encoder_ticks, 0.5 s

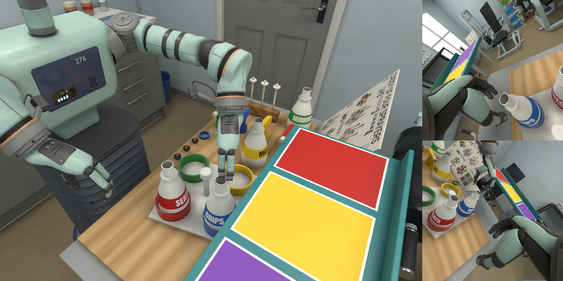R joints 60 68 -23 128 109 -111 80, 453 -202 254, 0 0 -100, 94 34 0, 48, tips 13 9 105, 20 70 105, 5 70 106. L joints 84 34 -47 76 101 -86 25, 601 8 218, 0 1 -100, -59 81 0, 38, tips 13 -14 104, 20 -65 106, 6 -65 105. Torso joints 231. Base. Camera 792 -307 607, -44 61 -66, 82 57 -2
2735,2826,1790,3506,3283,789,2964,48,13,9,105,20,70,105,5,70,106,3009,2429,1512,2910,3192,1070,2334,38,13,-14,104,20,-65,106,6,-65,105,231,0,0,2048

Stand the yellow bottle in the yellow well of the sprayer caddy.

2735,2826,1790,3506,3283,789,2963,48,13,9,105,20,70,105,5,70,106,2938,2632,1570,3055,3283,1030,2349,38,12,-14,104,20,-64,106,6,-65,105,231,0,0,2048
